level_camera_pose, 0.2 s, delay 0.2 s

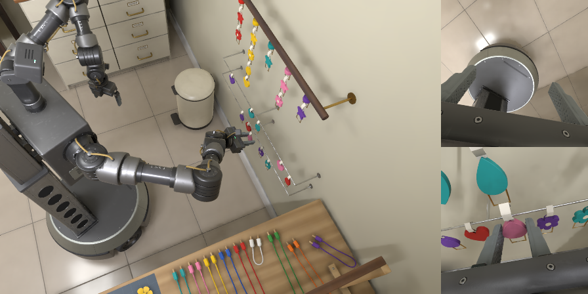R 188 1361 772, 81 47 35, 40 0 -92, 33. L -469 1340 956, 0 100 0, 93 0 -36, 110. Base. Camera 2085, 4 88 47, 100 -4 0
R547840443581547535540500408033 L383835489500600500593500464110 B500500500

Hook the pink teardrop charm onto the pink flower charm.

R548815436581547535540500408032
